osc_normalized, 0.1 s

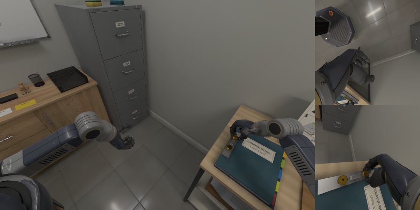R 560 -305 47, 0 -1 -100, 95 30 0, 12, tips 5 34 122, 25 59 124, 5 64 125, -10 42 56, -22 42 51. L 445 218 102, 84 -34 -43, 43 -9 90, 47, tips 15 -16 124, 21 -78 125, 4 -78 125, -13 -78 122, -28 -80 109. Base. Camera 114 17 596, 73 14 -66, 19 -98 0

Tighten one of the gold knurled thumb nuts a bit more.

[0.000, 0.000, 0.000, 0.000, 0.000, 0.000, 1.00, 0.011, -0.004, 0.005, 0.000, 0.000, 0.000, 0.000, 0.000, 0.000, 0.000, 0.000, 0.000, 0.000, 0.000, 0.000, 0.000, 0.000, 0.000, 0.000, 0.000, 0.000, 0.02, 0.000, 0.000, 0.000, 0.000, 0.000, 0.000, 0.000, 0.000, 0.000, 0.000, 0.000, 0.000, 0.000, 0.000, 0.000, 0.000, 0.000, 0.000]
